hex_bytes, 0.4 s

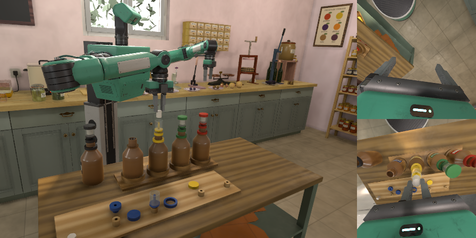R -72 262 973, 0 100 0, 85 0 53, 22. L 206 198 1582, 0 100 0, 41 0 91, 110. Base. Camera 578, 1 30 95, 100 -4 0

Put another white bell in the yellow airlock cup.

7FD800849800800800D8B800800800800800800000800800800
